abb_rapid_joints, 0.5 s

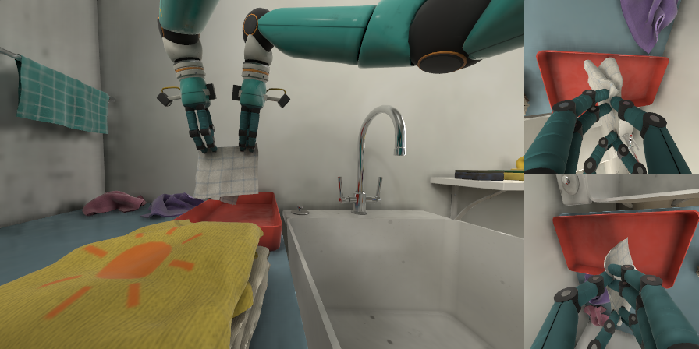R joints 114 30 -54 63 75 -95 -123, 638 10 207, 33 13 -93, -94 6 -33, 0, tips 0 -7 144, 12 3 146, -12 0 147. L joints 143 -15 116 75 -87 -88 149, 634 103 206, 31 -16 -94, 95 -3 32, 0, tips 0 7 146, 12 -11 146, -12 -7 147. Torso joints 432. Base. Head -3 3. Camera 194 -5 157, 100 -5 -5, -5 -100 0
T_ROB_R: MoveAbsJ [114.5,30.3,-54.2,62.6,74.6,-94.8,-122.8], vmax, fine, tool0;
T_ROB_R: g_MoveTo 0.0;
T_ROB_R: Set_thumb [0.0,-7.0,144.2];
T_ROB_R: Set_index [11.5,2.6,145.8];
T_ROB_R: Set_middle [-11.5,0.2,146.9];
T_ROB_L: MoveAbsJ [142.7,-15.4,115.9,75.0,-87.5,-88.3,148.6], vmax, fine, tool0;
T_ROB_L: g_MoveTo 0.0;
T_ROB_L: Set_thumb [0.0,6.9,146.0];
T_ROB_L: Set_index [11.5,-10.7,145.8];
T_ROB_L: Set_middle [-11.5,-6.9,147.3];
Set_torso [432.4];
Set_base [0.0,0.0,0.0];
Set_head [-2.9,2.8];

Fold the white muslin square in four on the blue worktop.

T_ROB_R: MoveAbsJ [114.5,30.1,-54.1,62.4,74.6,-94.8,-122.9], vmax, fine, tool0;
T_ROB_R: Set_thumb [0.0,19.9,127.0];
T_ROB_R: Set_index [11.5,-18.1,133.8];
T_ROB_R: Set_middle [-11.5,-23.0,132.5];
T_ROB_L: MoveAbsJ [142.6,-15.3,115.9,75.0,-87.5,-88.3,148.6], vmax, fine, tool0;
T_ROB_L: Set_thumb [0.0,-24.3,125.4];
T_ROB_L: Set_index [11.5,11.4,134.5];
T_ROB_L: Set_middle [-11.5,18.1,133.4];
Set_base [0.0,0.0,1.1];
Set_head [-2.8,2.9];
